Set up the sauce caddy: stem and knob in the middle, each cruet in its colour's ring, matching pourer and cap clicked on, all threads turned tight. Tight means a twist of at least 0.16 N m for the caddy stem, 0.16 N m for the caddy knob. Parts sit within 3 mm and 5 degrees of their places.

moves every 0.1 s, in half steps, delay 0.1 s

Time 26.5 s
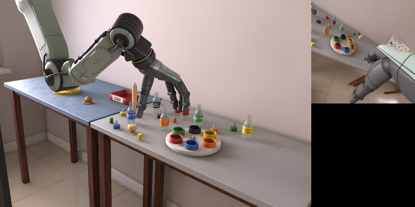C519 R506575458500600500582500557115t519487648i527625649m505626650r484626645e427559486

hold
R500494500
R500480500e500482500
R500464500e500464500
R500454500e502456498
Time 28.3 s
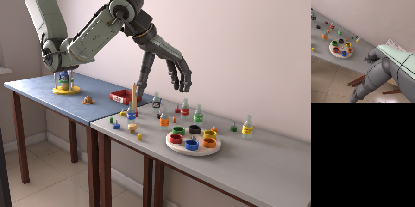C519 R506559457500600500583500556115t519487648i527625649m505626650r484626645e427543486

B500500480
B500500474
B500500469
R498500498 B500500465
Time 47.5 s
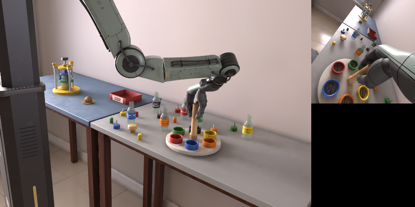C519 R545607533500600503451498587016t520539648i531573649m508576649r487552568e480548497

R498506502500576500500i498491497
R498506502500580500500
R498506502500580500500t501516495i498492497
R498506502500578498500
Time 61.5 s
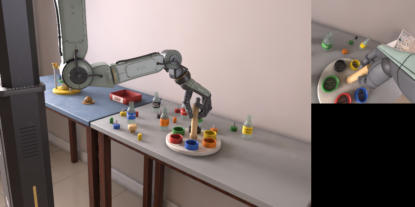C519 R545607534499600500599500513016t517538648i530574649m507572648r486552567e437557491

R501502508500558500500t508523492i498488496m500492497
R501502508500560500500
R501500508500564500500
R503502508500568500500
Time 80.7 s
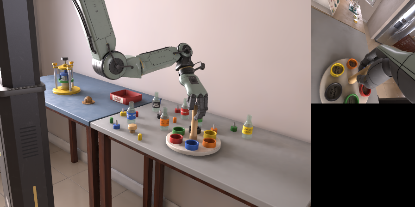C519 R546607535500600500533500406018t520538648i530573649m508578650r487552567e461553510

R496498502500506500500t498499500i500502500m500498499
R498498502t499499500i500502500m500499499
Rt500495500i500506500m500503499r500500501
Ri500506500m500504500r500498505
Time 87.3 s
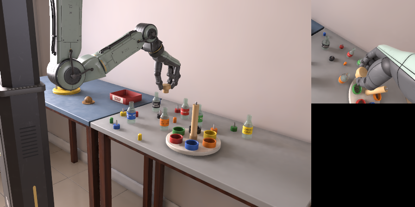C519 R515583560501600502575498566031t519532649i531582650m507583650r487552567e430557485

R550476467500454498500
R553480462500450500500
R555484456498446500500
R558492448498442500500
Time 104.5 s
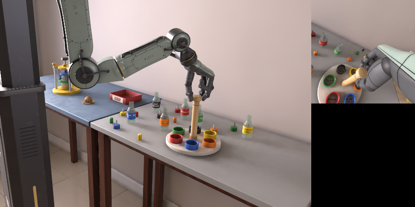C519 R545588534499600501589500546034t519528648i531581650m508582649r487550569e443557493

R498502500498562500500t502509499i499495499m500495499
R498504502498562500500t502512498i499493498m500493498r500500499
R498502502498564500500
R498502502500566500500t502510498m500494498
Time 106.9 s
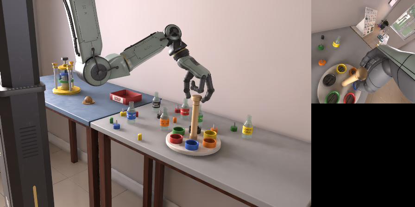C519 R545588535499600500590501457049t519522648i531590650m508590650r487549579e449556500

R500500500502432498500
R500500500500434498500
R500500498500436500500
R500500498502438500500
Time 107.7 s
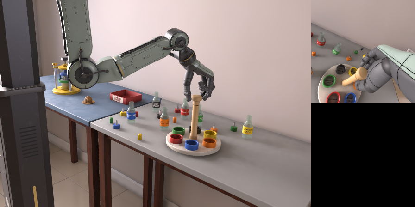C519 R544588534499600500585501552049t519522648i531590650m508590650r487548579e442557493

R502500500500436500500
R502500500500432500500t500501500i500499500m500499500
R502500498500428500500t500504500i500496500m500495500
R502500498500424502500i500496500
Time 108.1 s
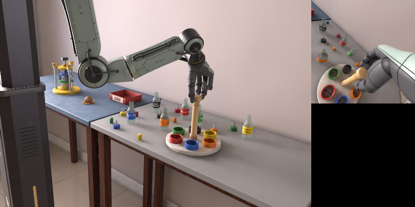C519 R545588534500600500548500588048t519522648i531589650m508590650r487548579e451556494

R500500500500420502500t500504500i500496500m500495500
R500500500500422502500t500504500i500496500m500496500
R502500500500430502500i500496500
R502500500500444502500t500504500m500498500
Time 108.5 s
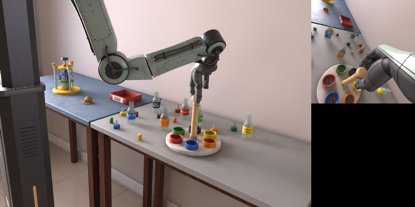C519 R545588534500600500491500600037t519527649i531584650m508583650r487548579e468553495

R500500500500490502500i500499500
R498500500500538502500t501514497i499494499m500494498r500500497
R496500500498566500500t502524493i499489497m499489496r500500496
R496502500498578500500t503522494
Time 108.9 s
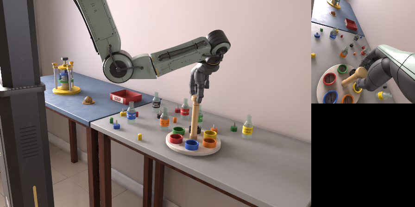C519 R545588534499600500495500600033t518529648i531582650m508581649r487549578e471552495

R496502502500580500500t504520495i499489497r500500497
R498502502500580500500t504518496i499490498m500491498r500500497
R498502502500576498500t504517496i499491498m500492498r500500497
R496502502500572498500t504514497i499493498m500493498r500501497
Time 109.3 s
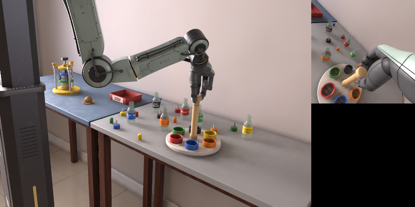C519 R545588534499600500546500589032t518530648i531581649m507581649r487549574e455556494

R496502504498568500500t504512498i499494499m500494499r500501497
R498502504498564500500t504510498i499495499m500495499r500501497
R498502504500562500500t504509498m500496499r500501497
R496502504500562500500t503508499i499496500
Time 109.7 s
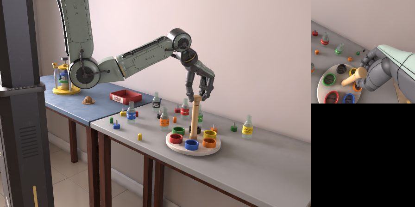C519 R545588534499600500587501549033t518529648i531582650m508581650r487550570e443557493

R496502504498562500500t503507499i499497499m501497499r499501498
R498502504498564500500r499501499
R498504504500564500500t504506499i499497499m500497499r500501500
R498502504500564500500i499496499
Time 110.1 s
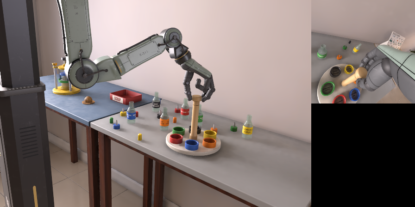C519 R545588534499600500600501510034t518529648i531582650m508582650r486551567e441557493

R498502504498568500500t504509499i499495500m500495499
R500502504498572500500t503511498i499493499m500493498
R500504504498576500500t501512498
R500504502498578502500t501509498i499494498m500494498
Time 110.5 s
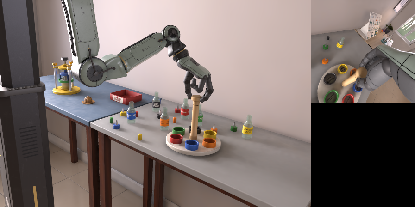C519 R545588534500600501588500453033t520530649i531582650m508582650r487552568e446557497

R500502502500574502500t501504499i500498499m500498499
R500502502500564502500t500499500i500501500m500501500
R500500502498520500500
R500498502498470500500t500499500i500501500m500501500
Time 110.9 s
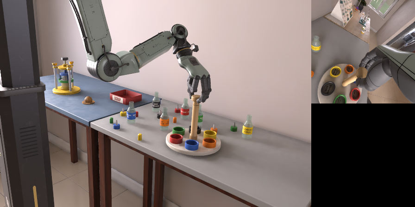C519 R545588535500600501556500417035t520529649i531583650m508584650r487552568e458554507

R496498500500440500500t500499500i500501500
R498498500500426500500t500497500i500502500m500501500
R498500500500424500500t500494500i500506500m500505500r500499502
R500500500502426500500i500507500m500507500r500498506
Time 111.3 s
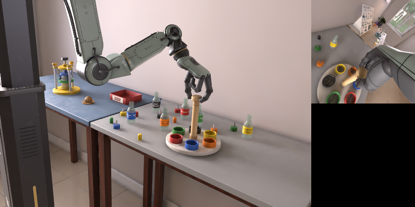C519 R544588535499600499588500452040t520527649i531586650m508586650r487551568e450556500

R502500498502430498500i500504500m501505500r500497508
R500500498502434498500t499498500m501501500r500498508
R498500498500436498500i500499500
R500498498500438498500m500499500r500500503
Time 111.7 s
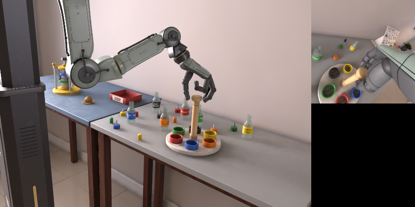C519 R544588535499600500600501503049t520522649i531591650m508591650r487548577e442557494

R500500498502440500500r500500502
R502500500502440500500
R502500500500438500500
R500500498500438500500
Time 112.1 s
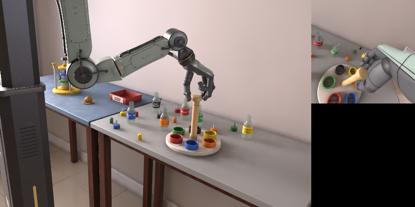C519 R545588535500600500588500548049t519522649i531590650m508590650r487548580e441557493

R500500498502436500500
R500502498500434502500m500499500
R502500500500430500500t500504500i500496500m500496500
R502500500500424500500t500505500i500495500m500495500
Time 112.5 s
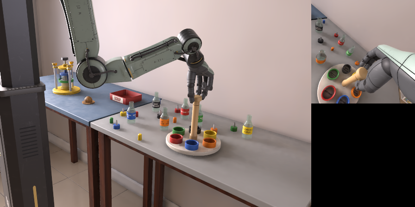C519 R544588534500600500553500585049t519522649i531590650m508590650r487548580e450557494

R502500500500422502500i500495500m500495500
R502500498500420502500t500504500i500495500m500495500
R500500498500426502500t500504500
R500500500500434502500t500504500
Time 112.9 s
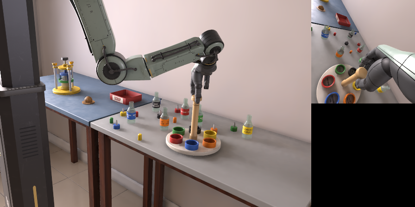C519 R545588534501600501496499600037t520527649i531583650m508583650r487548580e466553495

R500500502498472502500t500506499i499497499m500497499r500500499
R500500502498522502500t501515496i499492498m499492497r500500497
R498498500500556500500t501517496i499492498r500500496
R496498500500574500500t501512497i499494499m500495498r500500496
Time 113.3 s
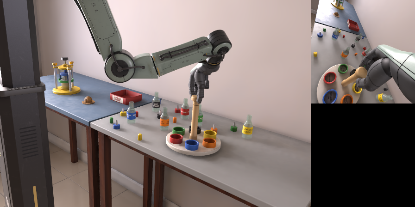C519 R545588534500600500490500599033t519529648i531582650m508581649r487548578e472551496

R496500500500580500500t502514497i499492498m500494498r500500497
R498500502500580500500t503515497m500493498r500500497
R498500502500578500500t504514497r500500497
R496500502498574498500r500501497
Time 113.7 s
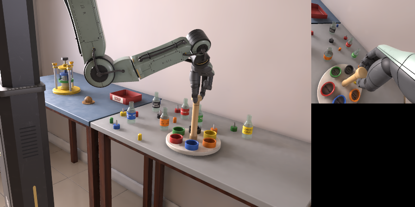C519 R545588534499600500541500591033t518529648i531581650m508581649r487548574e456556494

R496500502498570498500t504512498i499494499m500495499r500501497
R498500502500566498500t504511498i499495499r500501497
R498500502500562500500t504510498m500496499
R498500502500562500500t503509498i499495499r500501498
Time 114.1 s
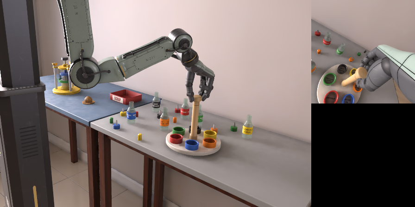C519 R545588534500600500585500553033t518529648i531581650m508581650r487549569e444557493

R498500504498562500500t503508499i499496499r500502499
R498500504498562500500t503507499m500497499r500502499
R498500502500562498500
R498500502500564498500
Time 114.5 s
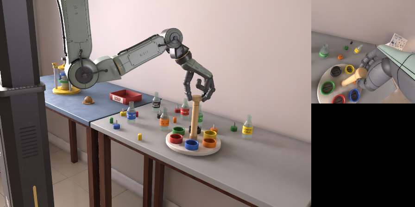C519 R545588534499600500600501508033t519529648i531582650m507582650r487552568e441557493

R498500504498566500500t503508499m501496499
R500500504498570502500
R500500504500574502500i499494499m500495499
R500500504500578500500
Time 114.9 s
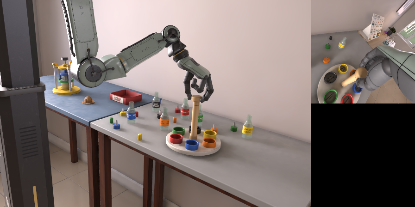C519 R545588534500600501591501458033t519530649i531582650m508582650r487552568e446557497

R500500504498576500500t501504499i500497499m500497499
R500500504498568502500t500501500i500499500m501500500
R500500504498552502500t500499500i500501500m500501500
hold
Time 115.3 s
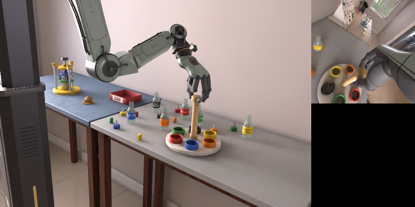C519 R545588534500600500557500418035t519529649i531583650m508583650r487552568e457554506

R500500502500506500500t500499500i500501500m500500499
R498500500t500498500i500501500m500500499
Rt500495500i500505500m500504500
Rt500494500i499507500m500507500r500498505
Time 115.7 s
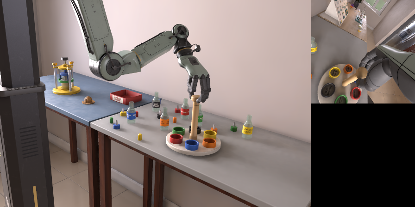C519 R544588535500600500551500414038t519528649i531585650m508585650r487552568e459554508

Rm500506500r500499506
Ri500502500m500502500r500499506
R500500500500482500500t501499500i500499500r500499506
R500500498500456500500r500498505
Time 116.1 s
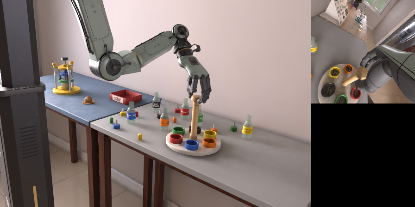C519 R545588535500600500553500415050t519522649i530591650m508591650r487550574e459554508

R498500498500438500500i500499500r500499504
R498498498500428500500
R500498500500424500500
R500500500502424498500r500500501
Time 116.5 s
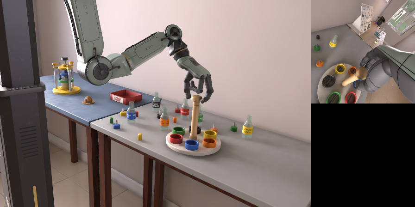C519 R544588535499600500587501450049t520522649i530590650m508591650r487549579e450556501

R500500498502428498500
R500500498500434498500
R500500498500436498500
R500500498502438500500
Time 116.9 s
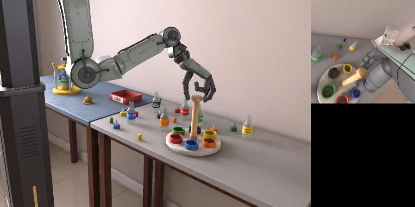C519 R544588535499600499600501502049t520522649i530590650m508591650r487549580e442557494

R500500498502440500500
R500500500502440500500
R500500500500440500500
R500500498500440500500
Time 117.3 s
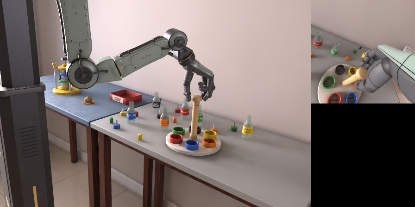C519 R544588534500600500588500547049t520522649i530590650m508591650r487549580e441557493

R500500498502436500500
R500500500502432500500
R502500500500430500500t500503500i500496500m500496500
R502500498500426502500t500505500i500494500m500495500
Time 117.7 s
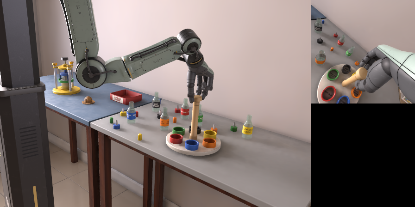C519 R544588534500600500554500584049t520522649i530590650m508590650r487549580e449557494

R502500498500422502500i500494500m500495500
R502500500500420500500t500504500i500495500m500495500
R500500500500424502500t500504500m500496500
R500500500498434502500t499500500m500499500
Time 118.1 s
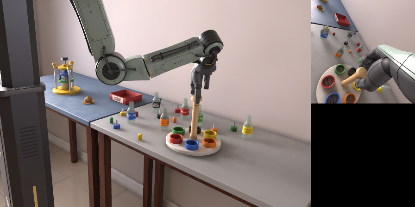C519 R545588534501600501497499600037t520527649i530583650m508584650r487549580e466553495

Rt500509498i500495498m500496498r500500498
R500500500500516502500t501519495i499490497m500492497r500500496
R498500500500554502500
R498498500500574500500t501512498i499493499m500496499r500500496
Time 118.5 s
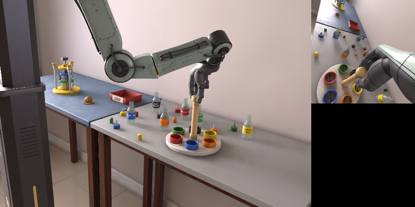C519 R545588534500600500488500599033t519529648i531581650m508581649r487549577e472551496

R498500500500580500500r500500497
R498500502498580500500t503513497m500495498r500500497
R498500502498578498500r500501497
R498500502500574498500t503511497i499494498m500496498r500501497
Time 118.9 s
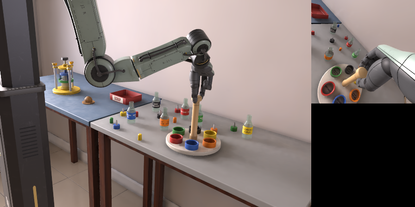C519 R545588534499600500546501589033t518529648i531581650m508581649r487549573e457555494

R498500500500570498500t503509498i499495498m500497499r500501497
R498500500498566500500r500501497
R498500502498562500500t503512498i499493499m500495499
R498500502500562498500t503516497i498491498m500493498r500501498
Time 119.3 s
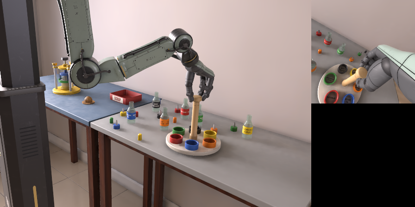C519 R545588534499600500584501554033t519529648i531581649m508582649r487550569e444557493

R498500502500562498500t503517496
R498500502498562500500i498489498m500491498
R500500502498562500500t503515497i499490498m500492498r500501500
R500500502498564500500t503513497
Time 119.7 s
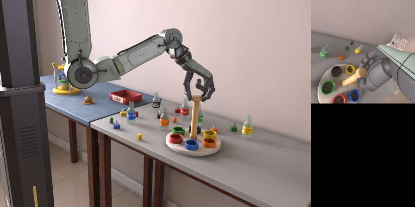C519 R545588534500600500600500510032t519530648i531581650m508582649r487551568e440557493

R498500502498566500500t503511498i499492498m500494498
R498502502500570500500t503509499i499494499m500496499
R500502502500574500500t502506499i499495499m500497499
R500500504498576502500t502506499
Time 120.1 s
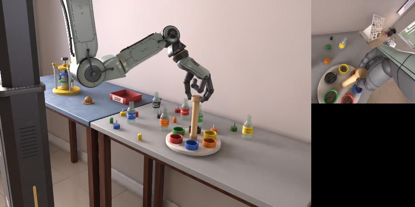C519 R545588534500600501591500459033t520530649i531581650m508582650r487552568e445557496

R500502504498576502500t501504499i499497499m500498499
R500502502498570502500t500501500i500499500m500499500
R498500502498544502500t500499500i500501500m500499500
R498500502498494502500m500501500
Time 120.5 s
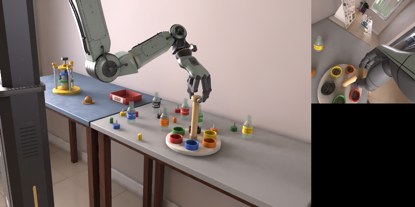C519 R545588534500600500558500419035t520529649i531582650m508583650r487552568e456555506

R498500500500452502500t500499500i500501500
R498500500500432500500t500499500i500501500
R498500500500424500500t500496500i500504500m500503500
R498500500502424500500t500494500i499509500m500507500r500498505
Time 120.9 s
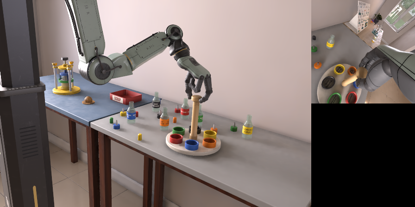C519 R545588535499600500583500445038t520528649i531584650m508585650r487552568e452556502

R500500500502426498500i499507499m500507499r500497508
R500500500500432498500i500503499m500503500r500497508
R500498498500434498500i500499500r500499506
R500498498502436498500r500500504
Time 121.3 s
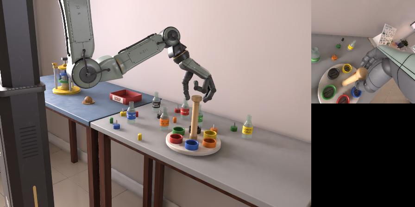C519 R544589535499600499600501496050t520522649i531591650m508591650r487549576e442557494

R500500498502438500500m500499500
R500500498500440500500
R502500498500440500500r500500501
R502500500502440500500
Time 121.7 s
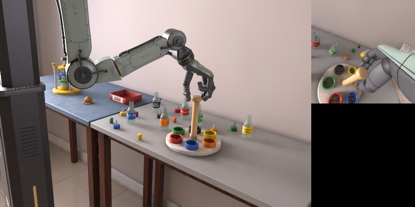C519 R544588534500600499590501543049t520522649i531590650m508590650r487549579e441557493

R500500500502438500500
R500500498500434500500
R500500498500432500500t500502500i500497500m500498500
R502500498500426502500t500505500i500494500m500495500
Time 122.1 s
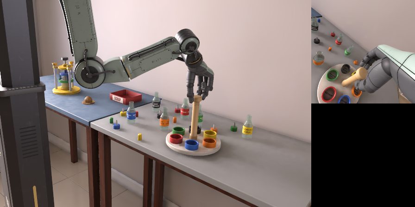C519 R544588534500600500559500581049t520522649i531590650m508590650r487549580e448557494

R502500498500422502500i500494500m500495500
R502500500500422502500t500504500i500495500m500495500
R502500500500422502500t500504500i500497500m500496500
R500500500500430502500m500497500
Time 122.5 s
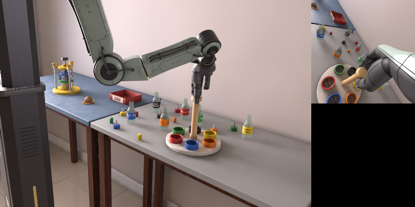C519 R545588534500600500503500600038t520527649i531583650m508584650r487549580e464554495

R500500500500450502500t500505499i500496499m500498499r500500499
R500500500500496502500t501515497i499491498m500494498r500500497
R498500500498542502500t501522494i499488497m499490496r500500496
R498500500498566500500t501514497i499492498m500495498
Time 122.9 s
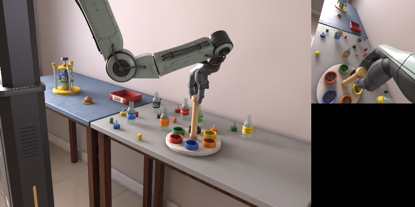C519 R545588534500600500479499598034t520529648i531582650m508582649r487549578e473551496

R498500500500576498500t502515497i499491498m500493498r500500497
R498500502500580498500r500500497
R498500502500580500500r500500497
R498500500500576500500t504513498i498493499m500495499r500501497
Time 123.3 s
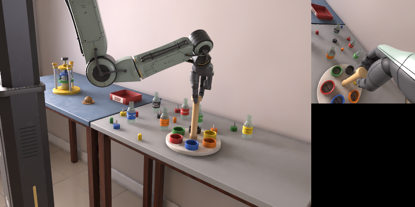C519 R545588534499600500540500591033t517529648i531580650m508581649r487549574e458555494

R498500500498572500500t506509498i498495499m500496499r500501497
R500500500498568498500t506506499i499497499m499497499r500501497
R500502500500564498500t505504499i499498499m499497499r500501497
R500502498500562498500t502507499i499496499m499494499r500501500
